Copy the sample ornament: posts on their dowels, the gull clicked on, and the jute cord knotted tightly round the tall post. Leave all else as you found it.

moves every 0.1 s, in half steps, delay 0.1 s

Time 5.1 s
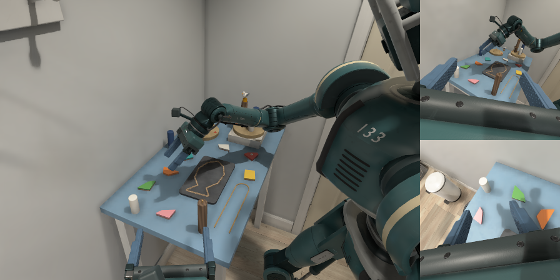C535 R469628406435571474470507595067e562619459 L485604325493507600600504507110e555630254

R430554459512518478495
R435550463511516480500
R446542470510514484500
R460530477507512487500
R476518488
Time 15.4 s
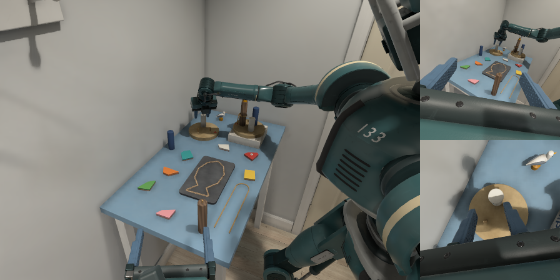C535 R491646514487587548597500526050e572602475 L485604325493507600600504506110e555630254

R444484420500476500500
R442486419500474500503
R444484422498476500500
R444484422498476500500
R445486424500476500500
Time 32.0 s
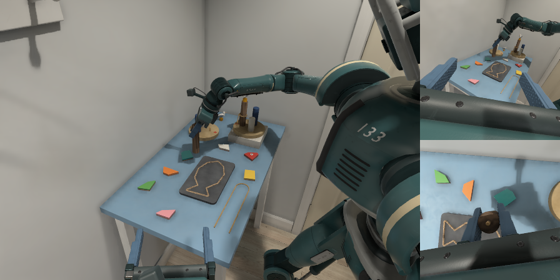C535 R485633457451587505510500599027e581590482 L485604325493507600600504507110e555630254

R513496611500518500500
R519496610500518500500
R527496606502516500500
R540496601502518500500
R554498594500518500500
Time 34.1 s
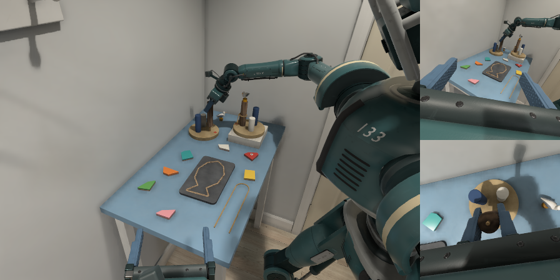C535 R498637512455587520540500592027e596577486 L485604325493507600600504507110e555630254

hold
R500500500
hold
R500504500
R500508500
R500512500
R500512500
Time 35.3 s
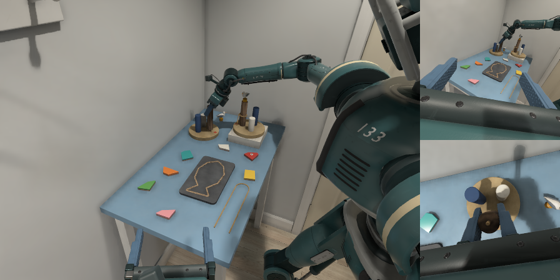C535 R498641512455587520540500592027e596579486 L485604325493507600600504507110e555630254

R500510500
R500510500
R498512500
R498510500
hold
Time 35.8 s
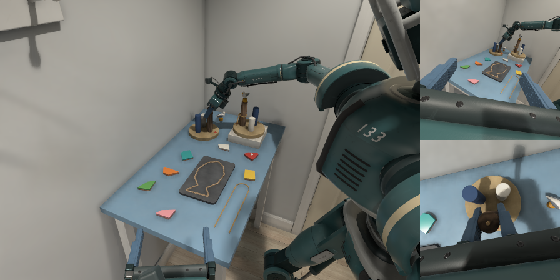C535 R498644512455587520540500592027e595580486 L485604325493507600600504506110e555630254

hold
R500502500
hold
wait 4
R498502500500500500519
hold
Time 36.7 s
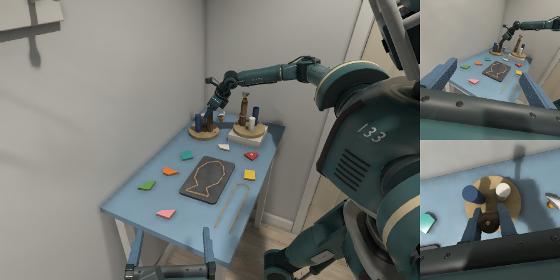C535 R498644512455587520540500592027e595580486 L485604325493507600600504507110e555630254

hold
hold
hold
hold
R504492499
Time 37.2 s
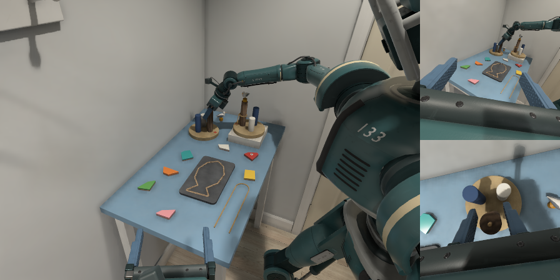C535 R498644512455587520540500592046e595580486 L485604325493507600600504507110e555630254

R512478495
R520460487500498500500
R527446474
R523450450500496500500
R508474421500492500500
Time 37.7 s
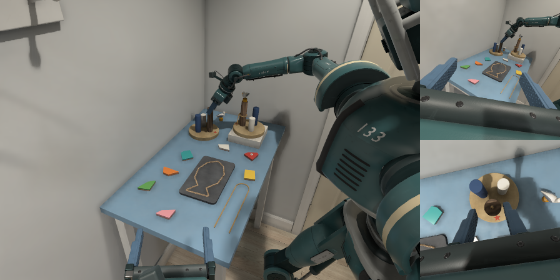C535 R502636509455587520539500592046e600572486 L485604325493507600600504506110e555630254

R494496401500488500500
R488504392500486502500
R488504392500486502500
R490506394498488501500
R490506394498488500500
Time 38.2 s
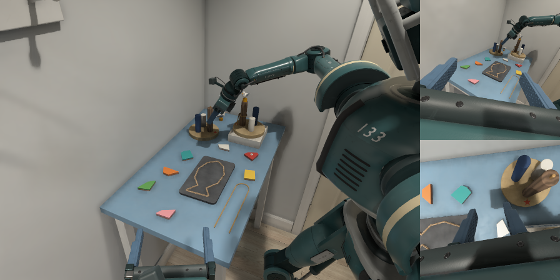C535 R502633480452586515528499596046e602570486 L485604325493507600600504506110e555630254

R488506392500486500500
R488504392500488502497
R488504392500488502500
R490504392500486502500
R490504394500486502500e443556481
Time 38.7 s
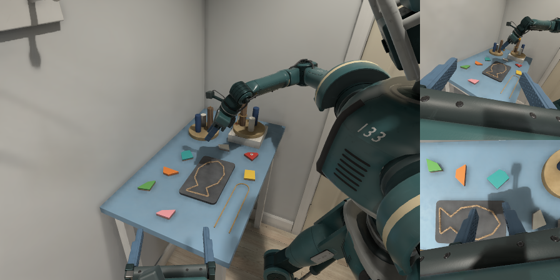C535 R500634450449586508516500599043e593583485 L485604325493507600600504507110e555630254

R490504394500488500500e438558478
R490506392500488500500
R490506394500488502500
R491504399500488502500
R493504414500490500500
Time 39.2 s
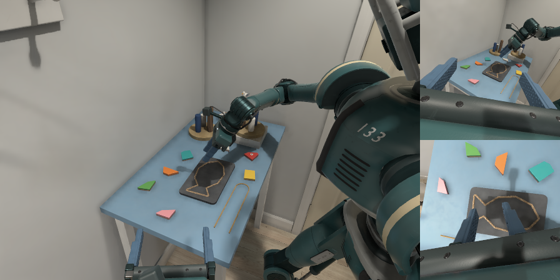C535 R497635421447585502505500600043e576599478 L485604325493507600600504507110e555630254

R495502439500492500500
R497502464
R498500485500498502500
hold
hold
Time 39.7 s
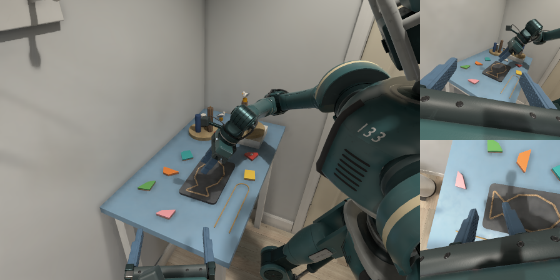C535 R497636409447585500500500600043e566607470 L485604325493507600600504507110e555630254

hold
B499497500
B496490499
B493483499
B490477499
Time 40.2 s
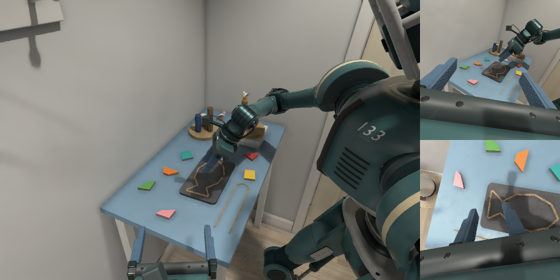C535 R498636411447585500500500600043e567607472 L486604328493506600600504506110e556630255

B488472498
B487469498
B487468498
B487468498
B488470498
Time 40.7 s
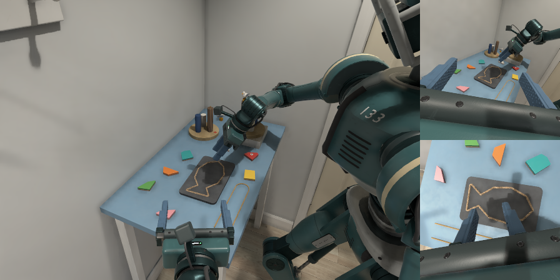C535 R507636428447585500501500600043e576607487 L495604344494507600600504506110e564630270

B490474499
B492479499
B494486499
B497493499
R500500498
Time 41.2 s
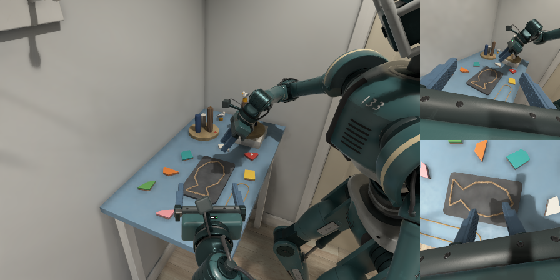C535 R514636439447585500501500600043e584607499 L501604356495507600600504505110e571630283

hold
hold
hold
R500498502
R497488514
R493476529500498498500
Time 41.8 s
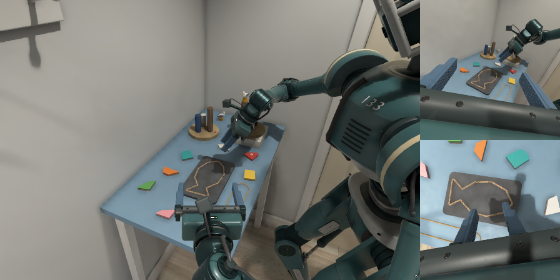C535 R514636439447585501501500600043e584606500 L501604355495507600600504505110e571630283

R486460548501496494500
R482448563500496492500
R479440575500496494500
R478436579500496494500
R478434579500496492500
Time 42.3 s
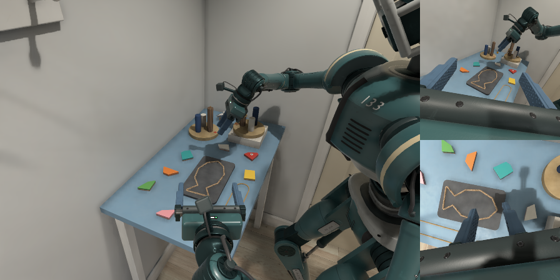C535 R510624453451587499498499600043e588597506 L501604356495507600600504505110e571630283

R478436577500496492500
R481442582502494492500
R484448589502494492500
R486460594500496492500
R489472598500496492500
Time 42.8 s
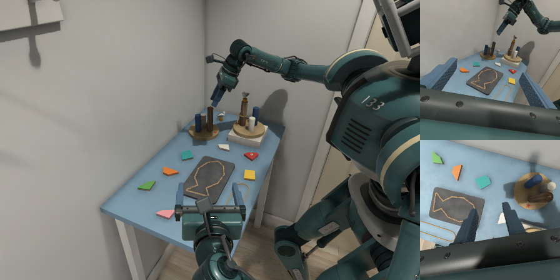C535 R505609473457590498493499600043e589587509 L501604356495507600600504505110e571630283

R495486602502496492500
R500494603502496492500
R502502604502494492500
R504510604502494492500
R507518603502496492500
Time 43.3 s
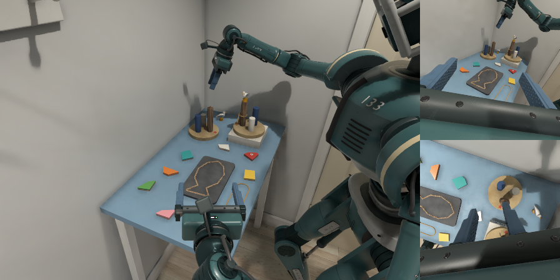C535 R503603504465594496488499599043e590583511 L501604356495507600600504505110e571630283

R509522601502496492500
R513538594502496492500
R517554585502494492500
R525572570502494490500
R529584555504494491500
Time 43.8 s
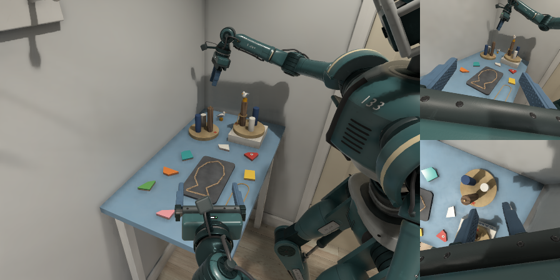C535 R505611529472596495483500599043e589582510 L501604356495507600600504505110e571630283

R533592541504496493500
R535594532502496492500
R534590527502496492500
R529582522501496494500
R523562516501496496500
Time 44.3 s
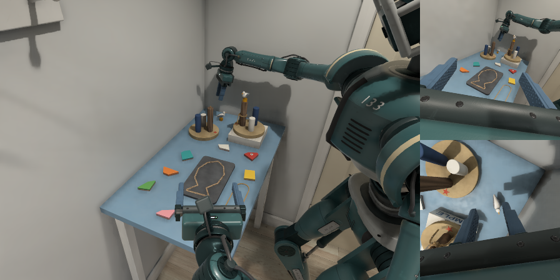C535 R514637543480598496478500598043e592587510 L501604356495507600600504505110e571630283

R515542512501498496500
R507520506
hold
hold
hold
hold
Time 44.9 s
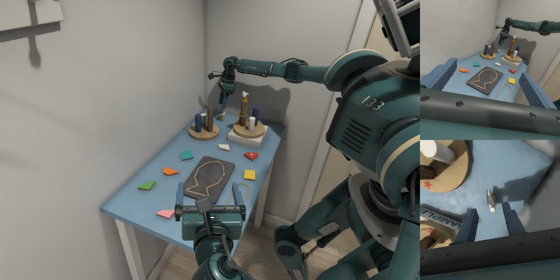C535 R517647545483598496476500597043e592590509 L501604356495507600600504505110e571630283

R498518500500496500497
R496536499500492500500
R492552498498492500500
R490558498500494500500
R490556498
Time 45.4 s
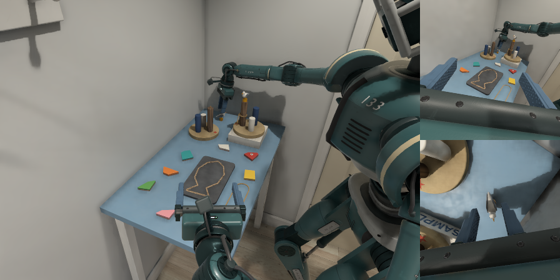C535 R516656545483598494472501596040e589592508 L501604356495507600600504505110e571630283

R492548498500500500493
R494536499
R496526499
R498514500
hold
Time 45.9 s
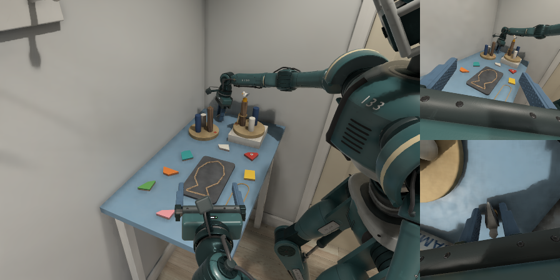C535 R514667544483598494471501596033e583597504 L501604356495507600600504505110e571630283

hold
R500500500500500500467
hold
hold
hold
hold
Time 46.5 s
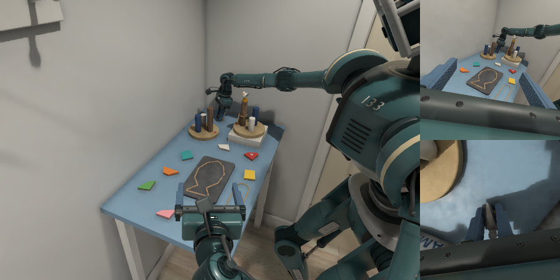C535 R514667544483598495471500596019e583597504 L501604356495507600600504505110e571630283

hold
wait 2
R500480500
R500458500
R500434500
R498418500
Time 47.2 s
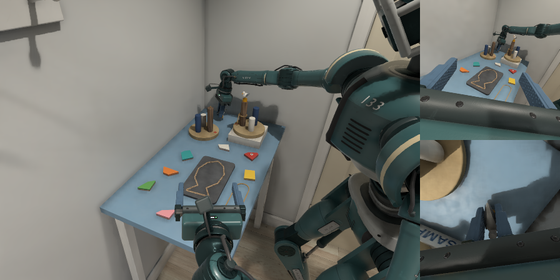C535 R514661544483598495471500596018e585595505 L501604356495507600600504505110e571630283

R497406495500496500500
R497404487500490500500
R496402476498482500500
R491404463498476500500
R485422445500470500500
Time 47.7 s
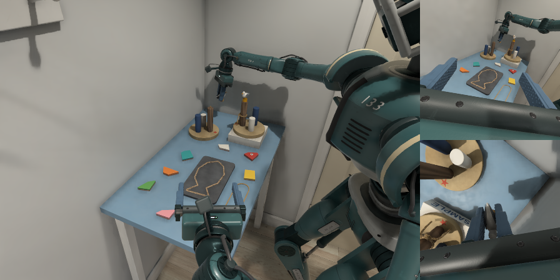C535 R514634540484598493461500592018e589587510 L501604356495507600600504505110e571630283

R482442432500466500500
R480470418498466500500
R479492414498470500500
R482502432500478498500
R489500454500486500500
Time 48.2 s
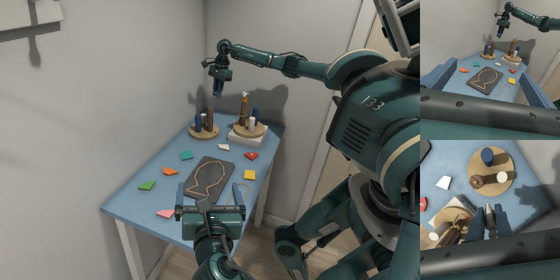C535 R509623520486599489436500577018e589584510 L501604356495507600600504505110e571630283

R495500478
R498500493498498500500
hold
hold
R490502491
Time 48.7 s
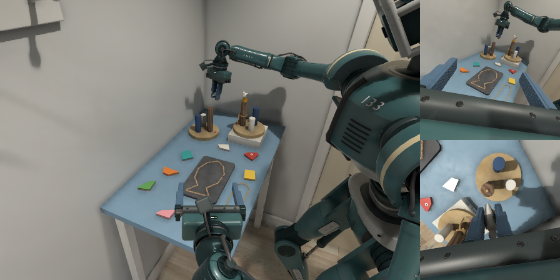C535 R508623516487598488433500574018e587585509 L501604356495507600600504505110e571630283

R480504482
R473506477
R469508476
R474514479
R483518485
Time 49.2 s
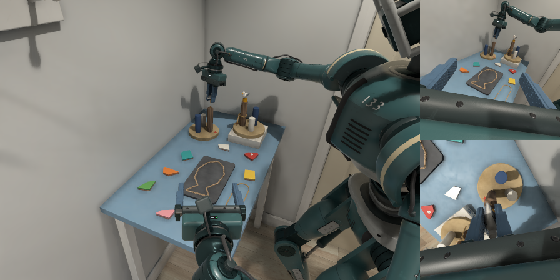C535 R502625510487598488433500574018e582586507 L501604356495507600600504505110e571630283

R491518494
R498516500
R500514500
R500510500
R500506500
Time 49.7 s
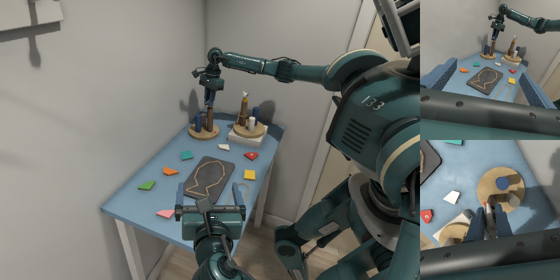C535 R500629509487598488433500574018e581588506 L501604356495507600600504505110e571630283

hold
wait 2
R500502500
R500504500
R500506500
R500510500
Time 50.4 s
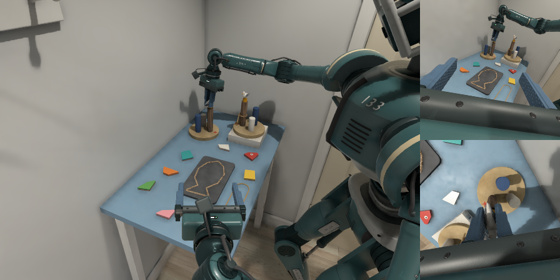C535 R500630509487598488433500574018e581588506 L501604356495507600600504505110e571630283

R500514500
R500518500
R500522500
R500526500
R502528500
